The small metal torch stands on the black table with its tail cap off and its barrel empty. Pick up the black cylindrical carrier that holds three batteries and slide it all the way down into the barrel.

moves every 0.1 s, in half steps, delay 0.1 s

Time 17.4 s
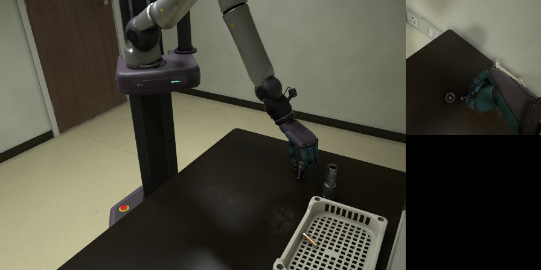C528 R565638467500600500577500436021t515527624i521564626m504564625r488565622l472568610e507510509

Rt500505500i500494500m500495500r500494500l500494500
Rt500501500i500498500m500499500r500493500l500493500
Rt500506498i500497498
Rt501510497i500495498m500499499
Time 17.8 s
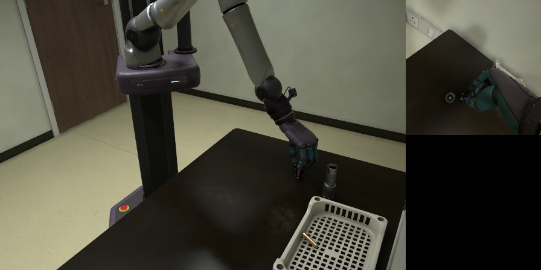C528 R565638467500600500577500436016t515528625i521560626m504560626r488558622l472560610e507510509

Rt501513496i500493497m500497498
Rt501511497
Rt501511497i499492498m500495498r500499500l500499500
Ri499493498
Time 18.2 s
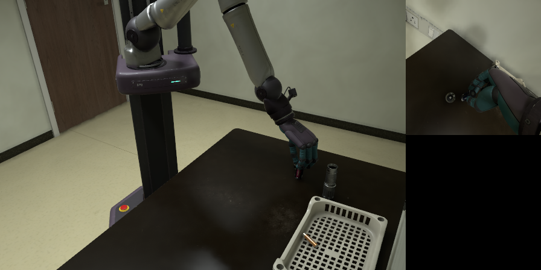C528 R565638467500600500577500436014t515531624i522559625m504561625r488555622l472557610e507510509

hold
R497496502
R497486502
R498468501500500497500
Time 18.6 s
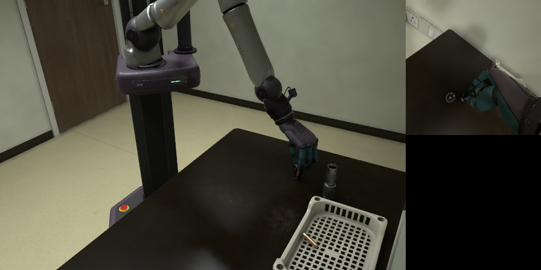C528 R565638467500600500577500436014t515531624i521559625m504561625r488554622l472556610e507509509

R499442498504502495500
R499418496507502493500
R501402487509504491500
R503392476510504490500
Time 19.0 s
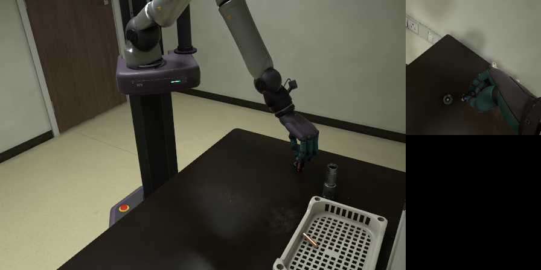C528 R565629466502600502577499436014t515531624i521559625m504561625r488554622l472556610e502504509

R508392460510504490500
R514398444510504490500
R519410430510504490500
R522420421509504489500
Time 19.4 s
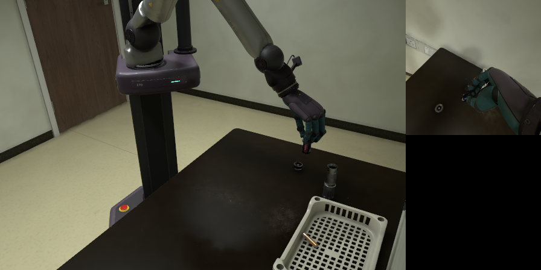C528 R567611460508599508575499434014t515531624i521559625m504561625r488554622l472556610e489496506

R523436415508504490500
R521450419509504491500
R517464434507502493500
R512476455504502495500
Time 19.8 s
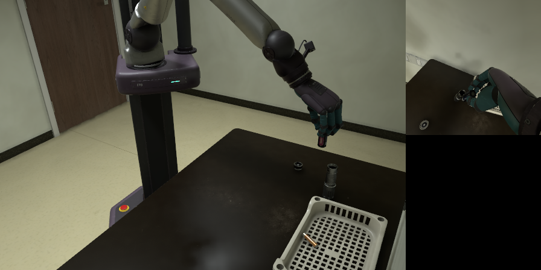C528 R572598444515598514573499432013t515531624i521559625m504561625r488554622l472556610e483499496

R506486477502502496500
R501492492
R499496498
hold
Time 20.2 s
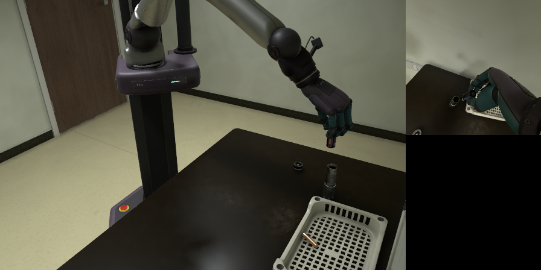C528 R573596440517597515572498431013t515531624i521559625m504561625r488554622l472556610e482500494

hold
R500506503499500498500
R503518505
R506536508500500497500
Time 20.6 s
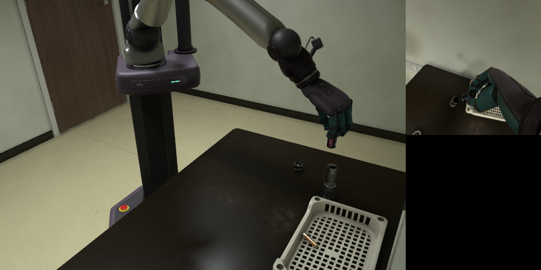C528 R574597440517597515572498431013t515531624i521559625m504561625r488554622l472556610e483501493

R511550512501500494500
R514558512501500494500
R514556512501500494500
R511546509499500496500
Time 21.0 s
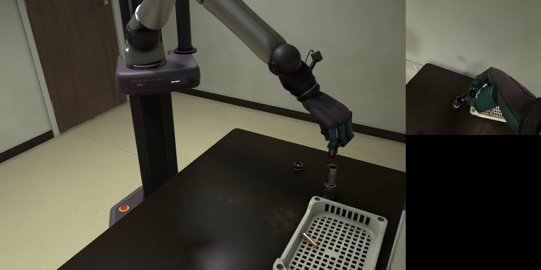C528 R576606441520597516572497431013t515531624i521559625m504561625r488554622l472556610e484505491

R506534508
R502518506
R501506504
hold
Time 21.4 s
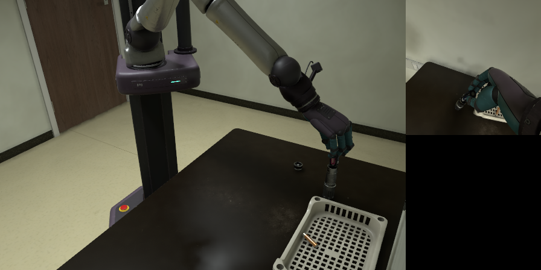C528 R578612442521597515572495431013t515531624i521559625m504561625r488554622l472556610e486509488

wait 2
R496500501500502497500
R496504501
R494508499
hold
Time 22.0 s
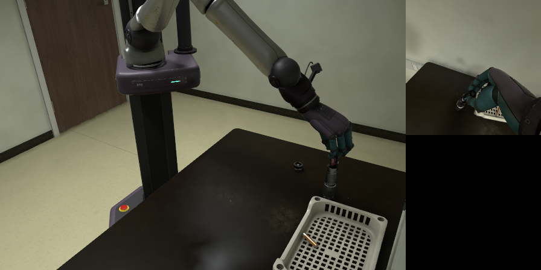C528 R578612442522596515572495430013t515531624i521559625m504561625r488554622l472556610e485509488

R497506500497500502500m501494498
R500504503495500506500
R502504506490500510500
R504504509486500515500
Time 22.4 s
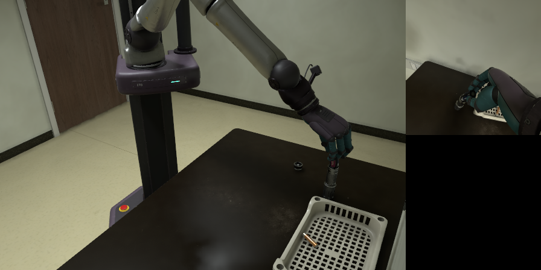C528 R578613442520597513572495430013t515531624i521559625m504560625r488554622l472556610e488509490

R498494501502500496500
hold
hold
hold
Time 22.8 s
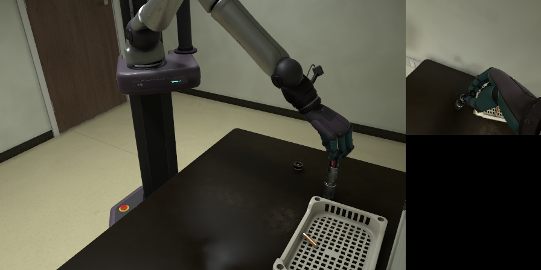C528 R578614442520597513572495430013t515531624i521559625m504560626r488554622l472556610e488509490

R500498503
hold
hold
hold
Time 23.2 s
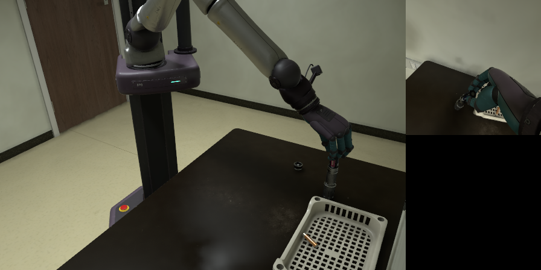C528 R578613442521597514572494430013t515531624i521559625m504560626r488554622l472556610e487509489

R497498502501500502500
hold
hold
R500500503498500501500
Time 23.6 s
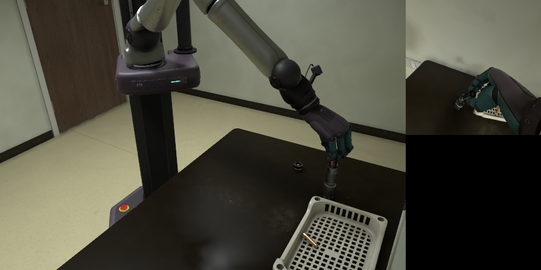C528 R577613442520597514572495430013t515531624i521559625m504560626r488554622l472556610e487509489

R500502503497500502500
R502504506493500505500
R502504506492500506500
R503502508491500509500
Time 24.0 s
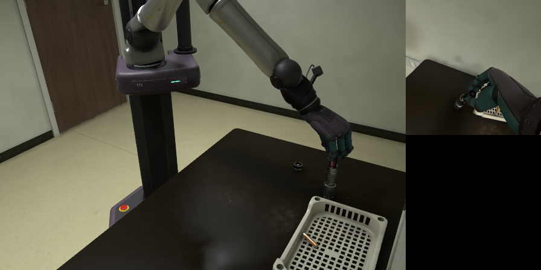C528 R578614442518598512572495430013t515531624i521559625m504560626r488554622l472556610e490509492

R503502508490500510500
R503502508490500510500
R503502508490500510500
R502504506490500510500
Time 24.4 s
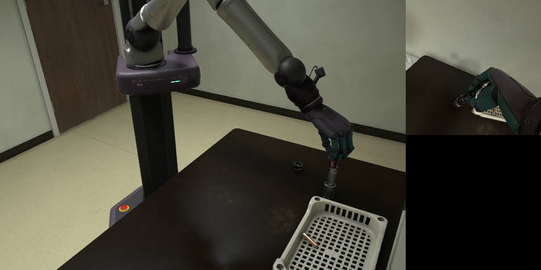C528 R578615443513599507572495431013t515531624i521559625m504560626r488554622l472556610e495508496

R503504505491500509500
R501506504493500505500
R500508503495500503500
R500510503
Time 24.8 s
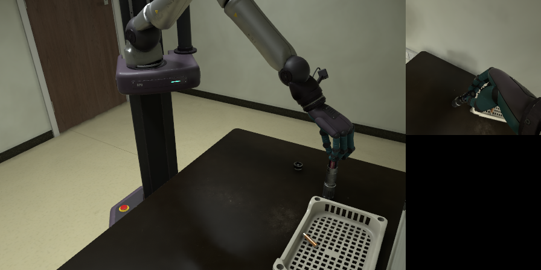C528 R579616444508600502572495431013t515531624i521559625m504560626r488554622l472556610e501508502

R498510501
R498510501
R498510501
R498510501
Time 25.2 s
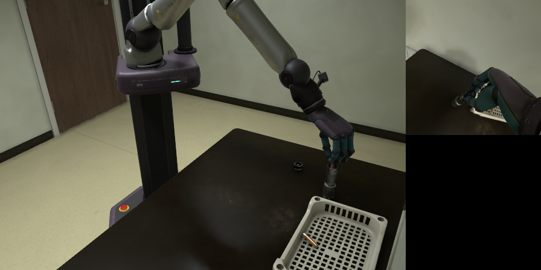C528 R579619444507600501572495431013t515531624i521559625m504560626r488554622l472556610e502510502

R498508501
R497508502
R497508502
R497510502
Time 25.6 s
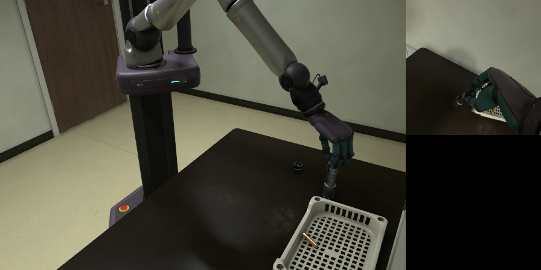C528 R579621444507600501572495431013t515531624i521559625m504560626r488554622l472556610e503511502

R498508501
hold
hold
hold
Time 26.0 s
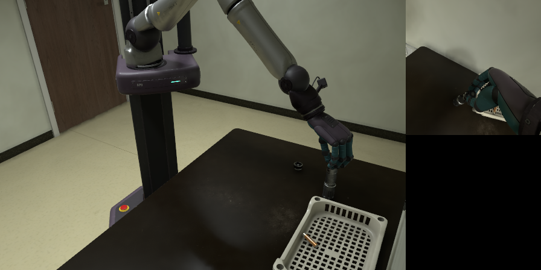C528 R579623444507600501572495431013t515531624i521559625m504560626r488554622l472556610e503512502

Rt500509498i499495499
Rt500504499i500498499m500498499
Rt500499500i500501500m500501500r500501500l500501500
Rt500497500i500503500m500503500r500503500l500503500
Rt500496500i500505500m500505500r500505500l500505500
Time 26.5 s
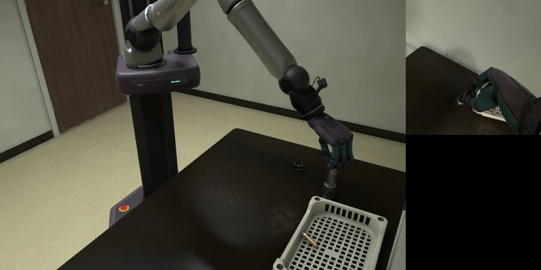C528 R579623444507600501572495431015t515530624i522559625m504561626r488554622l472556610e503512502

Rt500486499i500517499m500511499r500518500l500521500
Rt500487500i500516500m500515500l500520500
Rt500491500m500512500
Rr500510500l501507499
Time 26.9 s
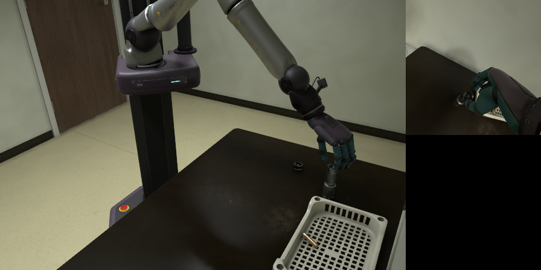C528 R579623444507600501572495431039t515519624i522573625m504572625r488569622l472573610e503512502

hold
hold
hold
hold
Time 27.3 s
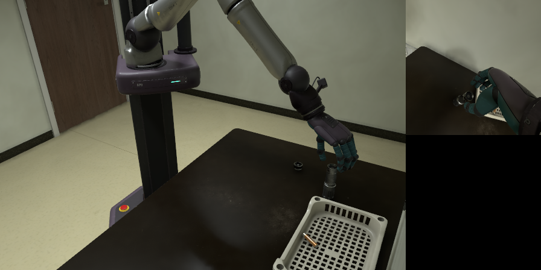C528 R579623444507600501572495431047t515516624i521577626m504578625r488578622l473580609e503512502

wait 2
R497492502
R497482502
R493464505
R492450506
R488434511
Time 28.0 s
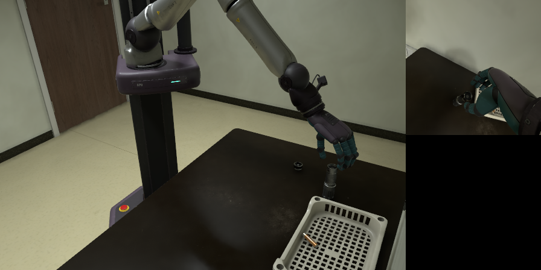C528 R579620444507600501572495431047t515516624i521577626m504578625r488578622l473580609e502510502

R483426514
R482426515
R480434517
R483448514
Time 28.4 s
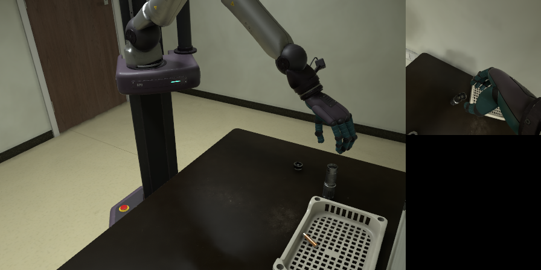C528 R576608446507600500572495431047t515516624i521577626m504578625r488578622l473580609e498502506

R487460509
R492476506
hold
hold
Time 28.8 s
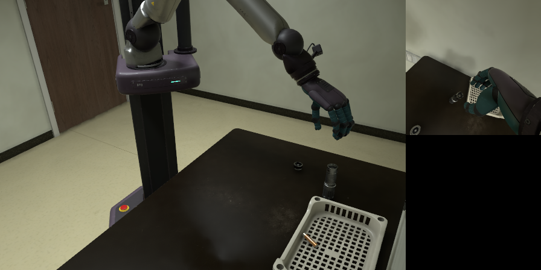C528 R574600447507600500572495431047t515516624i521577626m504578625r488578622l473580609e494497509

hold
hold
hold
hold
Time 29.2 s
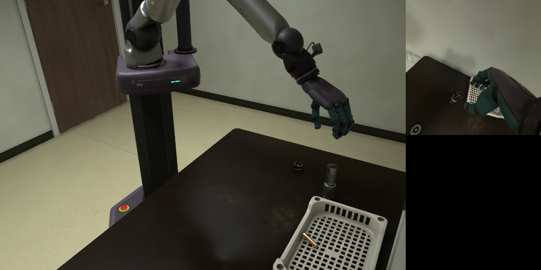C528 R574600447507600501572495431047t515516624i521577626m504578625r488578622l473580609e494497510

hold
hold
R497498502
hold
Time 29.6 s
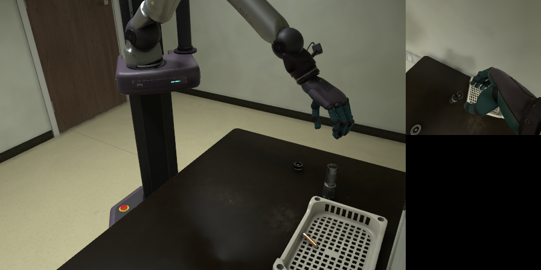C528 R574600447507600501572495431047t515516624i521577626m504578625r488578622l473580609e494497510

done
